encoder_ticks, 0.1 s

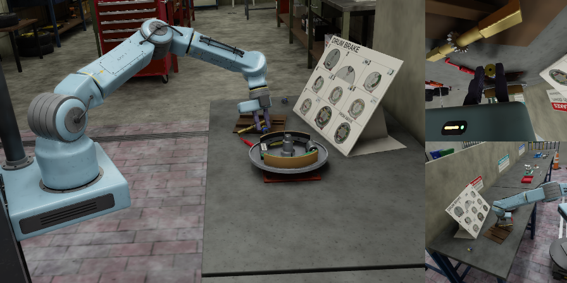R joints -33 70 -55 73 11 70 70, 680 -3 41, -5 -42 -91, 97 -23 5, 21. Torso joints 501. Base. Camera -54 -1118 580, 40 82 -40, 89 -46 -7
1676,2844,1423,2876,2174,2847,2850,21,501,0,0,2048

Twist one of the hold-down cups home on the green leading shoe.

1693,2765,1455,2950,2254,2760,2818,0,501,0,0,2048
